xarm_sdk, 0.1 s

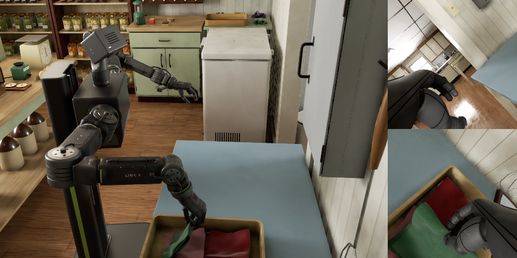R 365 -507 887, -27 5 -96, 95 -16 -28, 1, tips 12 33 103, 20 47 105, 5 47 104, -9 36 47, -18 35 43. L 406 318 927, 47 -16 -87, -82 28 -50, 34, tips 12 -16 104, 20 -62 106, 5 -63 105, -8 -34 55, -18 -33 50. Base. Camera 357 -1388 1675, 3 88 -47, 100 -5 -3
right.set_servo_cartesian([365.2, -507.3, 886.8, -163.9, -0.1, 80.3])
right.set_gripper_position(14)
right.move_thumb(12.2, 33.2, 103.2)
right.move_index(19.5, 47.2, 104.6)
right.move_middle(4.8, 47.1, 104.4)
right.move_ring(-8.9, 36.0, 46.9)
right.move_little(-18.4, 35.3, 42.6)
left.set_servo_cartesian([406.4, 318.3, 926.9, -150.0, -0.2, -108.9])
left.set_gripper_position(361)
left.move_thumb(12.1, -15.9, 104.5)
left.move_index(19.8, -62.5, 105.5)
left.move_middle(5.5, -62.9, 105.5)
left.move_ring(-8.3, -34.1, 54.9)
left.move_little(-18.3, -32.7, 49.7)
base.move(0.0, 0.0, 0.0)

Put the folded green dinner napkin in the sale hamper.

right.set_servo_cartesian([371.2, -508.3, 884.3, -163.9, -0.1, 80.3])
right.set_gripper_position(0)
right.move_thumb(13.3, 40.6, 100.8)
right.move_index(19.1, 43.3, 103.7)
right.move_middle(4.6, 42.6, 102.3)
right.move_ring(-9.1, 36.2, 46.6)
right.move_little(-17.9, 34.5, 43.3)
left.set_servo_cartesian([406.2, 318.3, 926.9, -150.0, -0.3, -108.9])
left.set_gripper_position(364)
left.move_thumb(12.2, -15.6, 104.5)
left.move_index(19.8, -63.0, 105.5)
left.move_middle(5.5, -62.9, 105.4)
left.move_ring(-8.3, -34.2, 54.7)
left.move_little(-17.4, -32.2, 49.9)
base.move(0.0, -0.1, 0.0)
